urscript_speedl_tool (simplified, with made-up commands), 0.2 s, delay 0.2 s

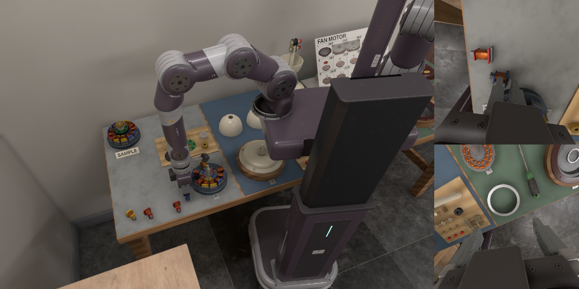R 661 720 953, 0 100 0, 100 0 8, 94. L -144 919 637, 0 100 0, -25 0 97, 15. Base. Camera 967, -2 73 68, 100 3 0

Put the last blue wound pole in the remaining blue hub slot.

right: speedl(in_tool([0.000, 0.002, 0.001, 0.00, 0.00, 0.00]), a=5)
right: rq_move(0)
left: speedl(in_tool([0.000, -0.001, 0.007, 0.00, 0.00, -0.02]), a=5)
left: rq_move(255)
set_base([0.000, 0.000, 0.00])
